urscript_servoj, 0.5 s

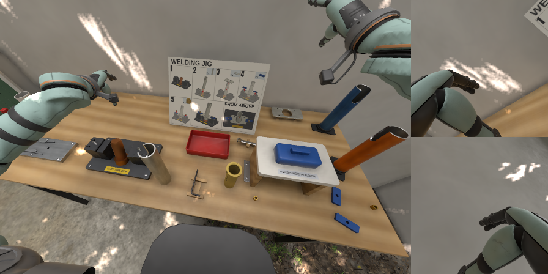R joints 61 73 -26 121 35 -56 52, 589 -229 1249, 90 -8 -43, 41 49 77, 81, tips 13 -10 103, 18 89 104, 3 90 105. L joints 32 72 -12 119 52 -84 83, 560 377 1053, 46 12 -88, -85 -23 -47, 81, tips 13 10 103, 18 -89 104, 3 -89 105. Torso joints 235. Base. Head 5 45. Camera 143 7 1352, 61 6 -79, 8 -100 -1
servoj([1.0572, 1.2804, -0.4543, 2.1168, 0.6021, -0.9748, 0.9088]) # right
rq_move(0) # right
set_thumb([0.013, -0.010, 0.103]) # right
set_index([0.018, 0.089, 0.104]) # right
set_middle([0.003, 0.090, 0.105]) # right
servoj([0.5668, 1.2581, -0.2017, 2.0842, 0.9106, -1.4669, 1.4453]) # left
rq_move(0) # left
set_thumb([0.013, 0.010, 0.103]) # left
set_index([0.018, -0.089, 0.104]) # left
set_middle([0.003, -0.089, 0.105]) # left
set_torso([0.235])
set_base([0.000, 0.000, 0.0000])
set_head([0.0801, 0.7803])

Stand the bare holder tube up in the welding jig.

servoj([1.2454, 1.3330, -0.6830, 2.1300, 1.1440, -1.4402, 1.4751]) # right
servoj([0.5644, 1.2561, -0.2027, 2.0834, 0.9077, -1.4642, 1.4443]) # left
set_torso([0.236])
set_head([0.0782, 0.7825])
